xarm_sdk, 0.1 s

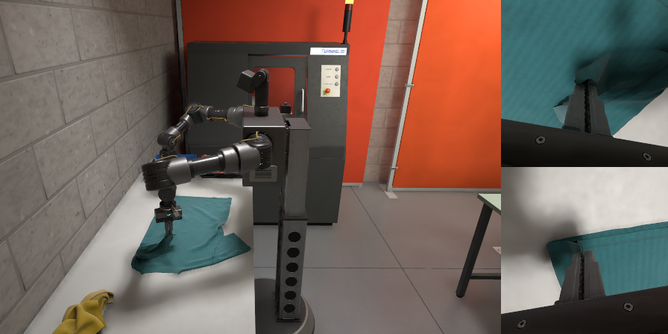R 533 -296 65, -8 1 -100, -100 1 8, 2. L 458 198 83, 5 0 -100, 93 37 5, 3. Base. Camera 120 1465 934, -2 -92 -39, -100 1 1
right.set_servo_cartesian([533.4, -295.9, 64.5, 175.2, 0.4, -90.5])
right.set_gripper_position(19)
left.set_servo_cartesian([458.5, 198.0, 82.8, 177.1, 1.0, 111.8])
left.set_gripper_position(24)
base.move(0.0, 0.0, 0.0)

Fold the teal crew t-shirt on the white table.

right.set_servo_cartesian([531.6, -296.1, 62.8, 177.2, 0.3, -90.5])
right.set_gripper_position(0)
left.set_servo_cartesian([452.7, 197.6, 80.6, 175.7, 1.7, 112.5])
left.set_gripper_position(41)
